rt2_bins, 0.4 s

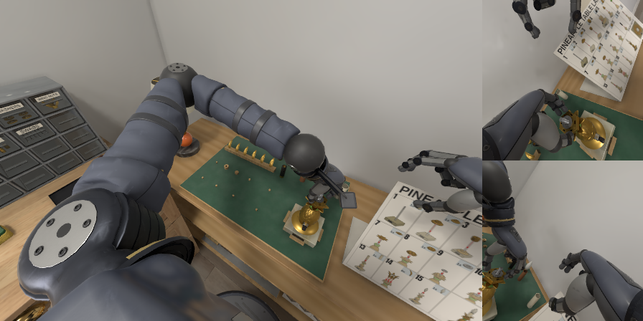R 504 -95 326, 36 36 -86, 61 61 50, 59, tips 15 10 125, 24 83 125, 7 84 125, -10 40 66, -22 39 59. L 458 46 202, 2 0 -100, -89 46 -2, 39, tips 15 -20 124, 24 -74 125, 6 -74 125, -10 -41 61, -22 -40 57. Base. Camera 113 51 611, 55 44 -71, 63 -78 0

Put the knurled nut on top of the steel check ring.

0 128 128 128 128 128 128 100 128 128 128 128 128 128 128 128 128 128 128 128 128 128 128 128 129 133 128 128 128 151 128 128 128 128 128 128 128 128 128 128 128 132 128 128 129 128 128 128
